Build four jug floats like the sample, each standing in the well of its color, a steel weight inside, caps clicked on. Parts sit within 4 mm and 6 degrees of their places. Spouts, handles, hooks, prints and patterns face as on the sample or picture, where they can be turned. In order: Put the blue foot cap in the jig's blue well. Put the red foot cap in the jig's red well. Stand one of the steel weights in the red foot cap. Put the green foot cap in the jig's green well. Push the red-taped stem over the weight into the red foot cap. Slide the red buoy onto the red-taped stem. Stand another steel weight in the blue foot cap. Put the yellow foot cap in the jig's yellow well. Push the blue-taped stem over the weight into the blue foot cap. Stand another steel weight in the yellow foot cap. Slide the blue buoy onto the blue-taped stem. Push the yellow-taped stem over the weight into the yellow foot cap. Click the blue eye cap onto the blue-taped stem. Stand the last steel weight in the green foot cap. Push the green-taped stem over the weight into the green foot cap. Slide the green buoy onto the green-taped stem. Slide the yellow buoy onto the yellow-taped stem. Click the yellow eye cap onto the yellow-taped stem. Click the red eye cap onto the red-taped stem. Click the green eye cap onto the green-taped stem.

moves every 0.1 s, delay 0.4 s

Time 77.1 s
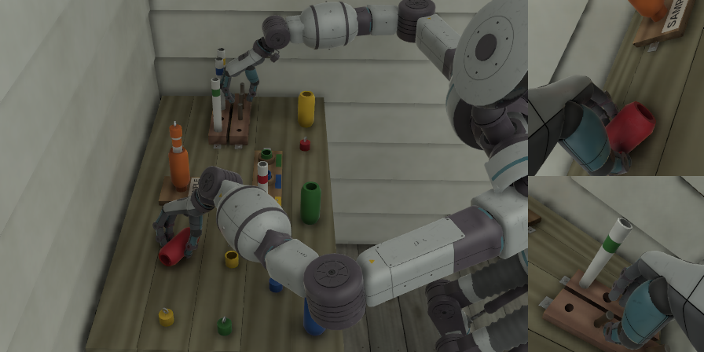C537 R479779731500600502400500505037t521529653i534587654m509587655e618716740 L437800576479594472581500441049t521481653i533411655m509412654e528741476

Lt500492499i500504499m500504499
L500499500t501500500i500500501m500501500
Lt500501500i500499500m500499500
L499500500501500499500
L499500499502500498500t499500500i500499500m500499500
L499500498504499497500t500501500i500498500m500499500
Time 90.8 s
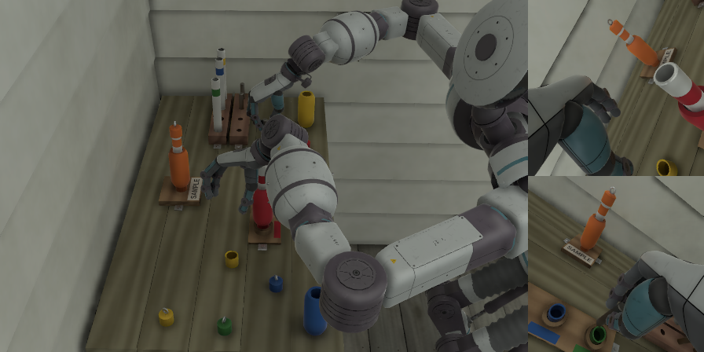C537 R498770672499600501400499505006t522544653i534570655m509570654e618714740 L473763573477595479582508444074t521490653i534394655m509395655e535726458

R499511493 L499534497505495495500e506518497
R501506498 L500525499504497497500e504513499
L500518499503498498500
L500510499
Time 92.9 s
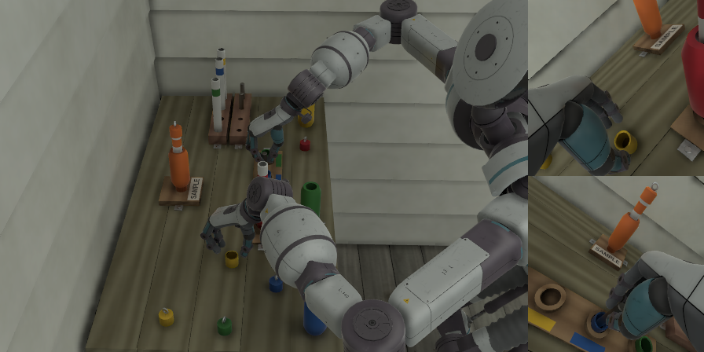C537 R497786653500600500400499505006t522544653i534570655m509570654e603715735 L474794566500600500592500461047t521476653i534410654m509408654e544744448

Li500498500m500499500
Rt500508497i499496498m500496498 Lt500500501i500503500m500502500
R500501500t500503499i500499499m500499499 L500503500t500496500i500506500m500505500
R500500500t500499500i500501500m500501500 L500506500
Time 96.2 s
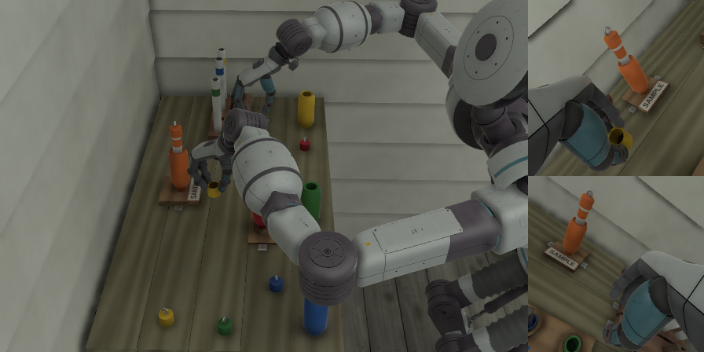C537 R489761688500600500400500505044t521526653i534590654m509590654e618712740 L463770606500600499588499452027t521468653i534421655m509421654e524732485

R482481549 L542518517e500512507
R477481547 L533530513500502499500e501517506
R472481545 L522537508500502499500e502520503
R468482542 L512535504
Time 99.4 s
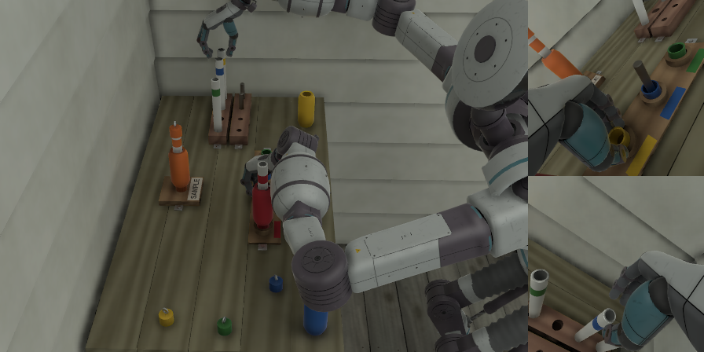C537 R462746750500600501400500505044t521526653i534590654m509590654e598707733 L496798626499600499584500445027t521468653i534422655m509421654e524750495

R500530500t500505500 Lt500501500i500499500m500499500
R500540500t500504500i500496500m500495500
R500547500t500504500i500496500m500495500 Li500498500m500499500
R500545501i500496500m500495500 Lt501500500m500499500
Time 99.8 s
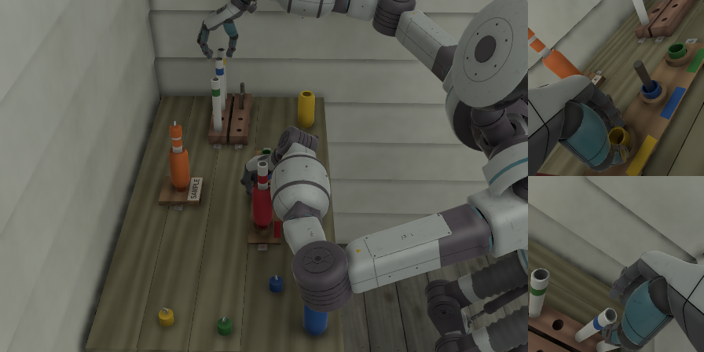C537 R462748750500600501400500505043t521527653i534590654m509589654e599707733 L496798625499600499584500445027t521468653i534421655m509421654e525750495

R500535500t500503500i500496500m500495500 L500500500t500502500i500496500m500497500
R500523500t500504500i500496500m500495500 Lt500506500i500489500m500492500
R500511500i500496500m500495500 Lt500508500i500485500m500490500
R500503500t500504500i500496500m500495500 Lt500505500i500490500
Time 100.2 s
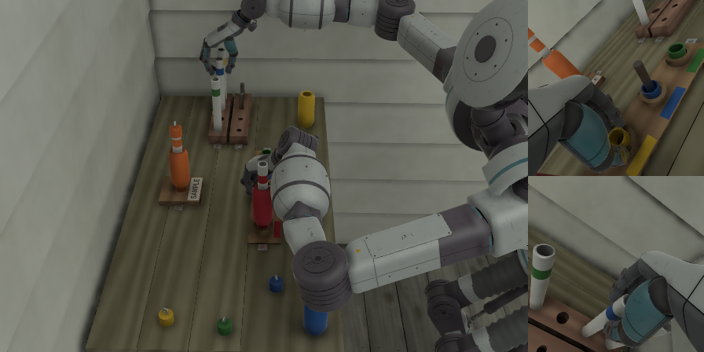C537 R462764750500600501400500505031t521532653i534584654m509582654e600711734 L496798626499600499584500445030t521471653i534421655m509420654e525750495

Rt500504500i500496500m500495500 Lt500501500i500497500
Rt500499500i500496500m500501500 Lt500498500i500502500
Ri500495500
Rt500506498i500499499m500496498
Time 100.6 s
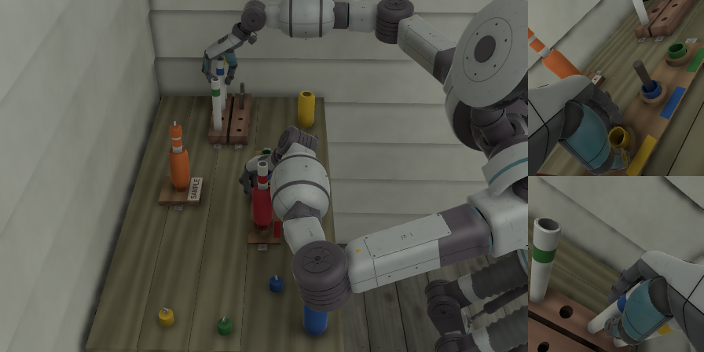C537 R462773750500600501400500505022t522536653i534579654m509577655e600714734 L496798626499600499584500445047t521477653i534408655m509411654e525750495

Rt501516496i499496498m500492497 L500499500t500501500i500499500m500498500
Rt501514497i499497499m500493498 L500495500t500505500i500495500m500494500
R500498500t501515497i499495499m500493498 L500487500t500508500i500491500m500491500e498490500
R500493500t501516496i499493498m499491497e500502500 L501475500t500510500i500490500m500490500e496483500
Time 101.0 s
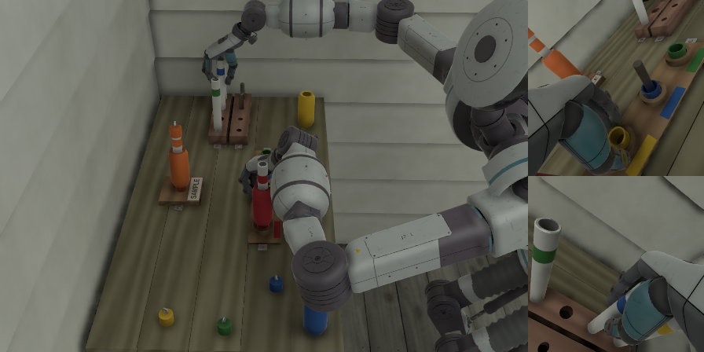C537 R462773750500600501400500505021t521535653i534575655m509576655e600714734 L496798625499600499584500445047t521476653i534409655m509409654e525750495

R500486500t501517495i498492497m499490496 L501463500500501500500e495478500
R501474500 L505454499500502500500e495475499
R501461499t501518495 L509448498500503500500e496472498
R504451493t502520493i499491497m500489495 L518451495500503500500e497473497
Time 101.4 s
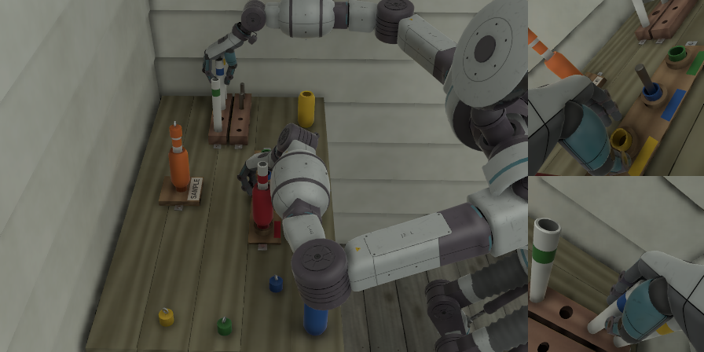C537 R462772750500600501400500505017t522538653i534576655m509575655e600714734 L496794626500600499584500445059t521481653i534402655m509402654e524748495

R508449486t502522493i499489497m500488495 L526458492500503500500
R514456474t502524492i499489496m499487494 L535473489500503499500
R519467464 L540487484500503499500
R524481455 L539496473500504499500e508499473
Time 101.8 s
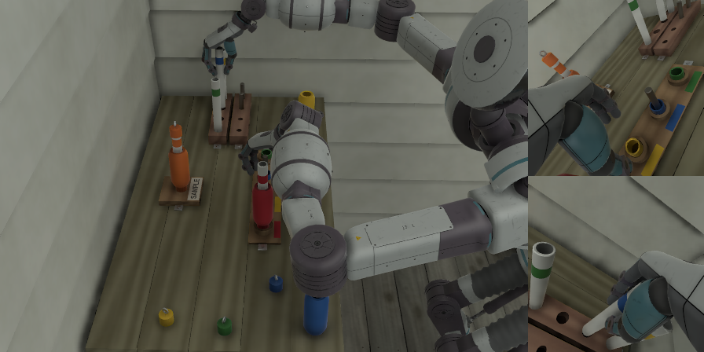C537 R462760750500600501400500505017t522539653i533576654m509575655e600712734 L499775625499600499582500443069t521487653i534397655m509397654e522738494

R527490452 L533500461499504499500e512499461
R529495449 L525500451499504499500e517500451
R530496449 L520501446500504499500e523503445
R531496450 L514501444500504499500e528502442
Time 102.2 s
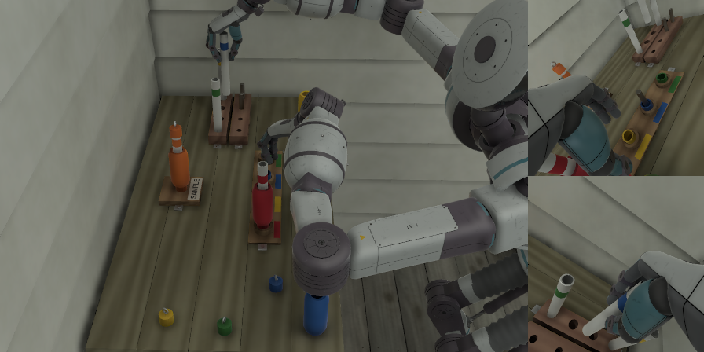C537 R468744738500600501400500505016t522539653i534576654m508574654e605707735 L514766619499600500579501439069t521487653i534397655m509397654e523733490

R532496451 L511501444500505499500e533501441
R533497452 L509501443499505499500e538500439
R531497451 L507500443500505499500e543499441
R527496449 L505501443500504499500e547498442
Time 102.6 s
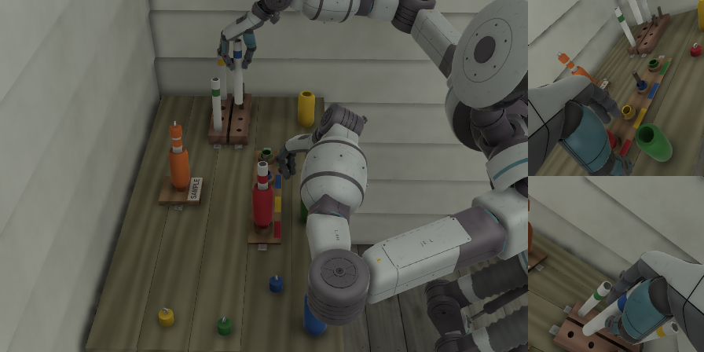C537 R479741717499600501400499505016t522539653i534576654m508574654e615708738 L523765599499600500576501435069t521487653i534397655m509397654e529733471

R523497446 L504502443500504499500e551497444
R516496444 L503500442499504499500
R511497442e478491493 L503500443499504499500
R506497443 L503501443500504499500
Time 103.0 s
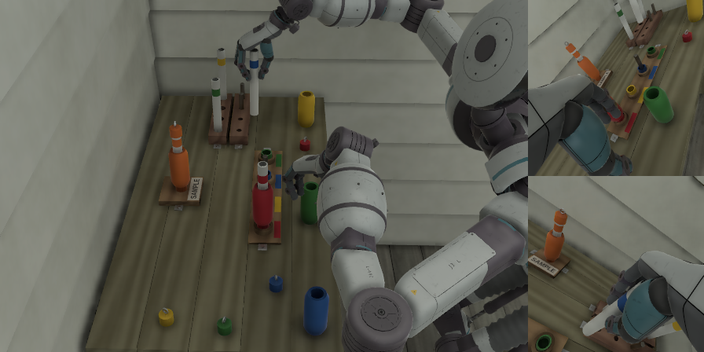C537 R491740697499600501400499506016t522539653i534576654m508574654e621709740 L526765576499600500571501430069t521487653i534397655m509397654e543733446

R503499445 L503502443500504499500
R502500453 L502502443500504500500
R502502462 L501502444500503500500
R501504477 L500504445500503499500
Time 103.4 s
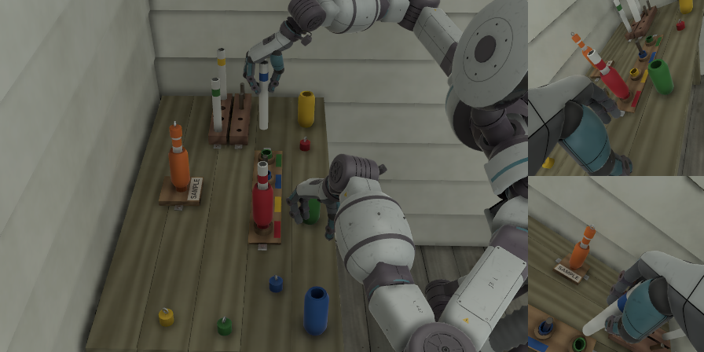C537 R497738673499600501400499505016t522539653i534576654m508574654e617706739 L527765552500600500567500426069t521487653i534397655m509397654e565732423

R500505487e490501496 L497505449500503499500
R500504495 L495509457
L494511467499501500500
L496512480
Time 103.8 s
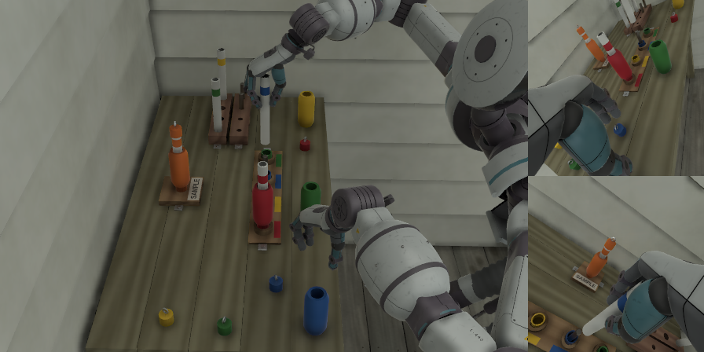C537 R497738655499600501400499505016t522539653i534576654m508574654e607701735 L527766528500600500563501422069t521487653i534397655m509397654e591729408

Rt501523492 L498510491
L499506498
hold
L500500500
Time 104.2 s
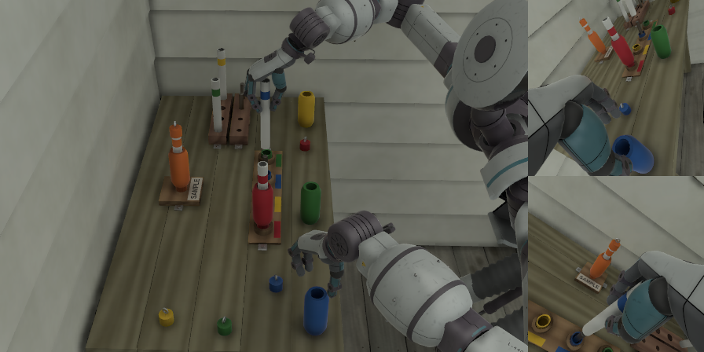C537 R497740653499600500400499505016t522539653i534576654m508574654e604701734 L524770512500600500560500420069t521487653i534397655m509397654e608726401

R500500500
R500501500
R500506501
R499512502
R499517502
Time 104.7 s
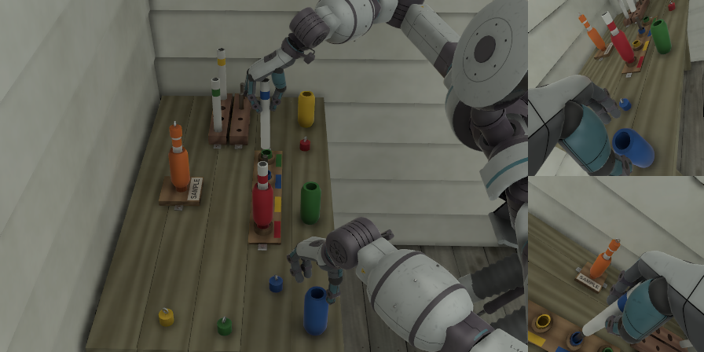C537 R497740653499600500400499505016t522539653i534576654m508574654e604701734 L524772511500600500560500420069t521487653i534397655m509397654e610726401

R499519502
R500514501
R500508500
R500506500
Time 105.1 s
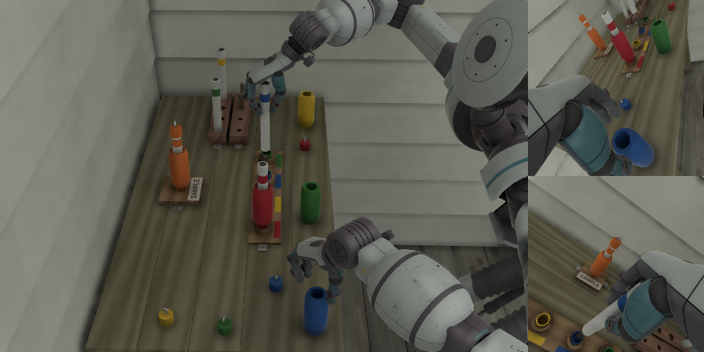C537 R497743653500600500400500505016t522539653i534576654m508574654e605702734 L524772511500600500560500420069t521487653i534397655m509397654e610726401

R500508500
R500513500
R500518500
R501523500
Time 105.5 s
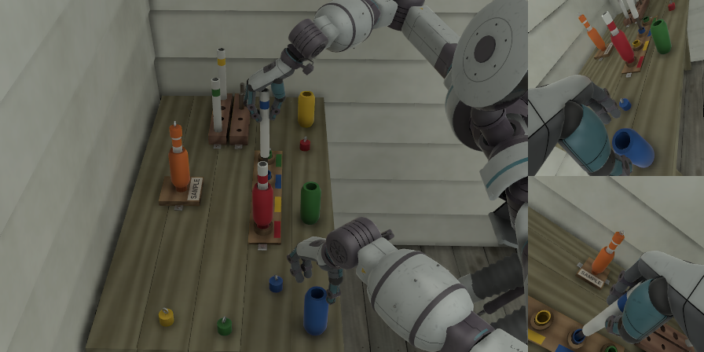C537 R497748654499600500400499505016t522539653i534576654m508574654e605703735 L524772511500600500560500420069t521487653i534397655m509397654e610726401

R500524500e499511501
R500521500e500508501
R500518500e499506501 Le499498500
R500514500
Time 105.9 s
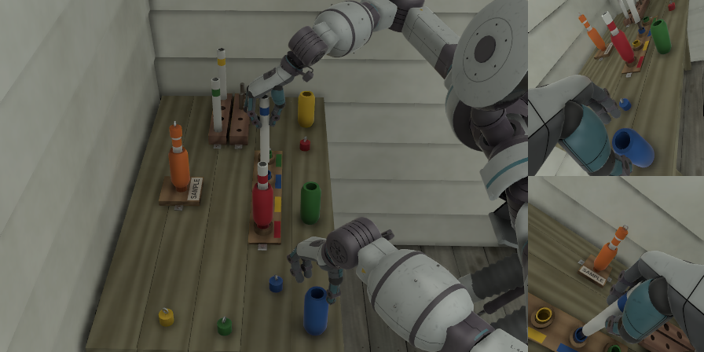C537 R497754654499600500400499505016t522539653i534576654m508574654e605705735 L524772511500600500560500420069t521487653i534397655m509397654e610726401

R500511499
R501513499501500500500
R501514498
R501516498501500500500
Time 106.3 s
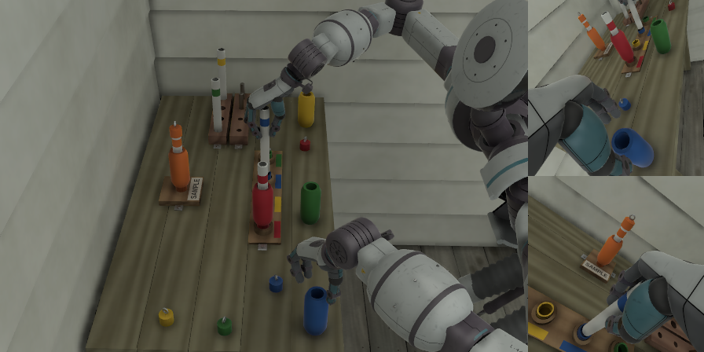C537 R497763654500600500400499505016t522539653i534576654m508574654e605708735 L524772511500600500560500420069t521487653i534397655m509397654e610726401

R500515499
R500513500
R500512500
R500512501
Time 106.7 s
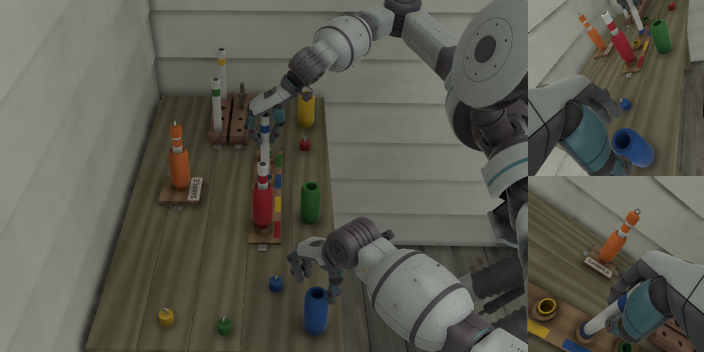C537 R497768653500600501400500505016t522539653i534576654m508574654e604709735 L524772511500600500560500420069t521487653i534397655m509397654e610725401

hold
hold
hold
R500506501t502518495i498493498m500491497
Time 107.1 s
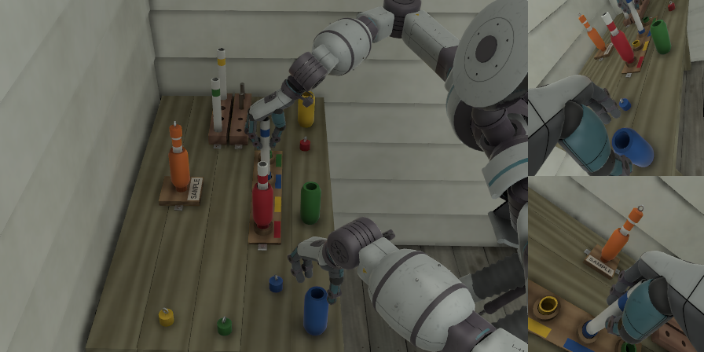C537 R497771653499600502400499505015t522539653i534575654m508574654e604710735 L524772511500600500560500420069t521487653i534397655m509397654e610725401

R500502501t500506498i499497499m500497499
R500501501t500499500i501500500m500500499
Ri501500500m500500499
Ri500501500m500501500
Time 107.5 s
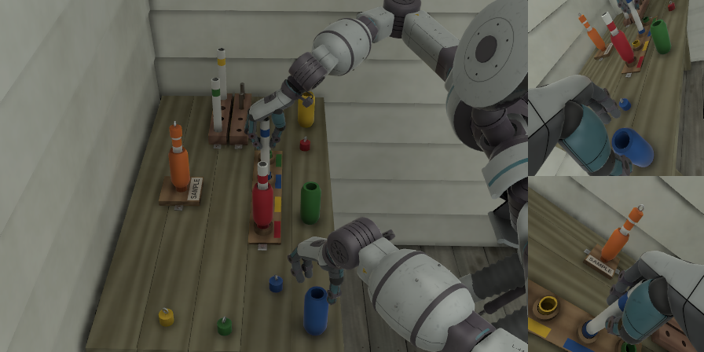C537 R497771653499600502400499505016t522539653i534575654m508574654e604710735 L524772511500600500560500420069t521487653i534397655m509397654e610725401

Rt500500499i499501500m500501500
R500496500t500498500i500503500m500503500
R500489500t500493500i500508500m500510500
R500476500t500491500i500511500m500513500e501496500
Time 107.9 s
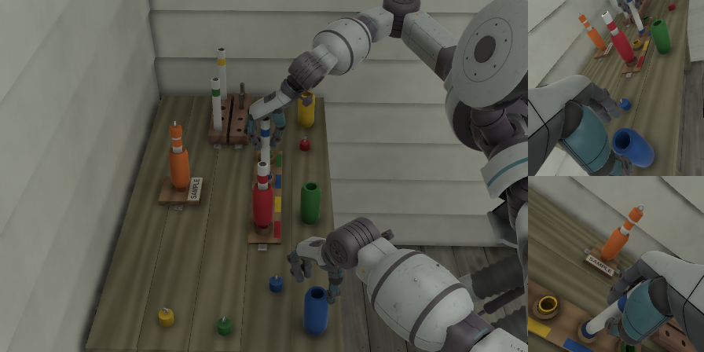C537 R497771653499600502400499505019t522536653i535576654m508575654e604709735 L524772511500600500560500420069t521487653i534397655m509397654e610725401

R500464500t500494501i499507501m500508501e501494500
R500456500
R500455500
R500463500t500501500m501499500
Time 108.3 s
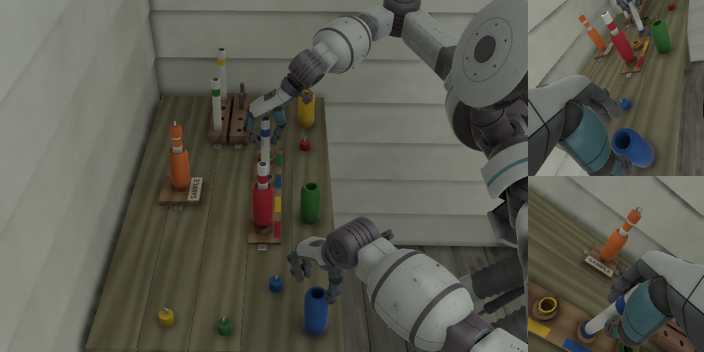C537 R497768653500600502400499505030t521532653i534582654m508582654e604709735 L524772511500600500560500420069t521487653i534397655m509397654e610725401

R499471503
R498483512
R498494523
R497504536e520513509
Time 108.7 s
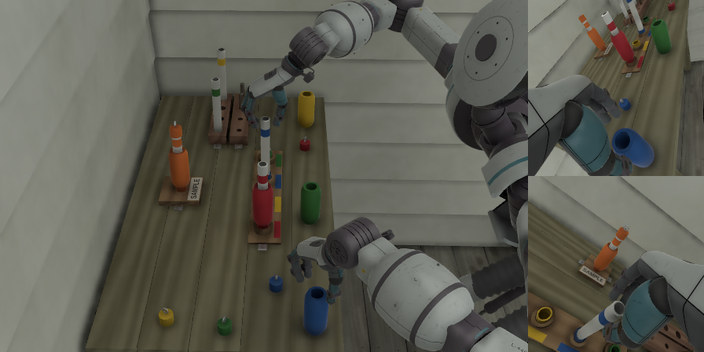C537 R497751653499600502400499505039t521528654i533587655m508588655e604705735 L524772511500600500560500420069t521487653i534397655m509397654e610724401

R496511545e525518511
R495517551
R495517553
R497519553
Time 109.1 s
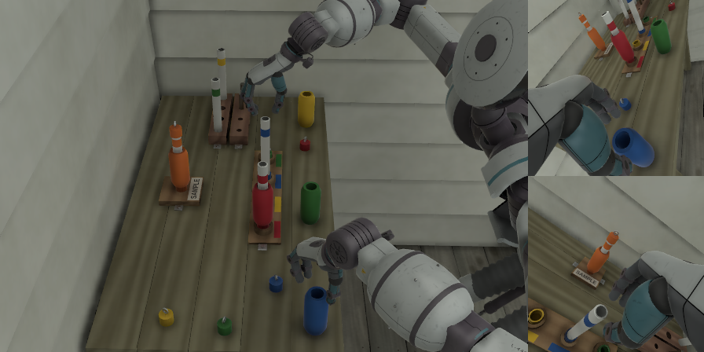C537 R497745659499600502400499505038t521529653i533587655m509587655e607703735 L524772511500600500560500420069t521487653i534397655m509397654e610724401

R498518553
R500518554
R500518554
R499518554
